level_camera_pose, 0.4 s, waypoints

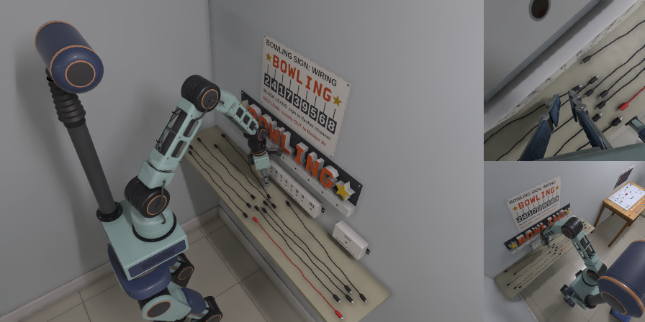R 110 1127 1078, 20 98 3, 15 0 -99, 22. Base. Camera 1205, 0 68 73, 100 -1 0
R528782519520598503515500401022 B500500500

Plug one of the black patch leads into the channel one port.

R528781516527596491468500405022
